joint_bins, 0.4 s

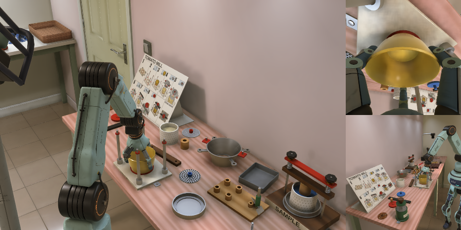R joints 21 22 117 -1 19 -48, 449 -185 64, 23 -14 -96, 86 49 14, 111, tips 0 -67 147, 56 32 147, -51 29 148. Torso joints 293. Base. Camera -914 -175 1043, 87 -9 -49, -11 -99 0

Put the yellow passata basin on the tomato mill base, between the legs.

128 131 128 128 125 128 173 128 128 128 128 128 128 128 128 128 128 128 128 128
